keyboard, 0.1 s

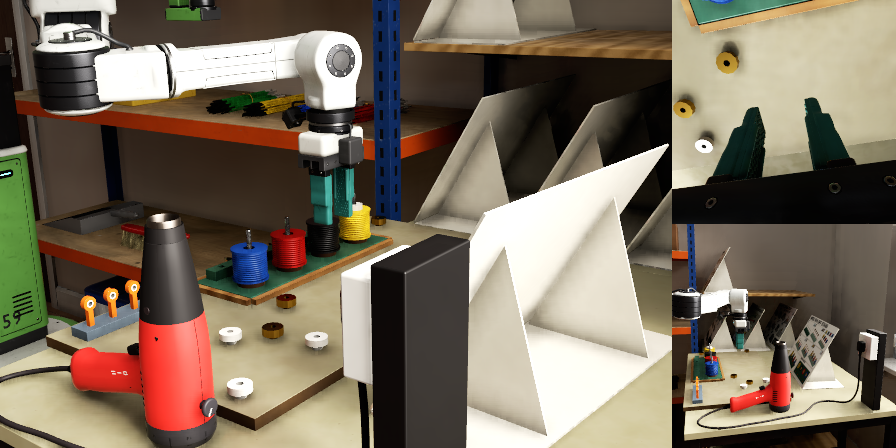R -13 333 1206, 0 100 1, 62 0 79, 38. Base. Camera 484, -1 28 96, 100 3 0

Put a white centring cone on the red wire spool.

> a4 s24
